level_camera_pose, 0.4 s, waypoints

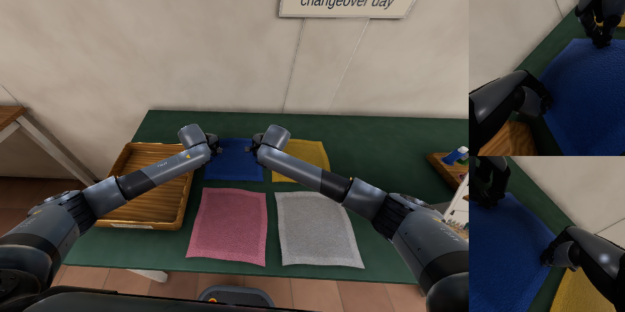R 96 602 515, 0 100 0, -16 0 99, 0, tips 16 45 124, 24 52 125, 6 49 124, -14 42 56. L -90 606 516, 0 100 -1, -26 -1 -97, 0, tips 17 -48 121, 24 -57 124, 6 -52 123, -14 -43 56. Base. Head 4 50. Camera 628, 0 77 64, 100 0 0
R524651379500600500484500599000t500500500i500500500m500500500r500500500 L477652379500600499474499403000t500500500i500500500m500500500r500500500 B500500500 E500500

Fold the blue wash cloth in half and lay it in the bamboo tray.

R524646379t501499499i500498499m500502500r500500502 L477647379500600499474499403000t502489495i499510496m500505498
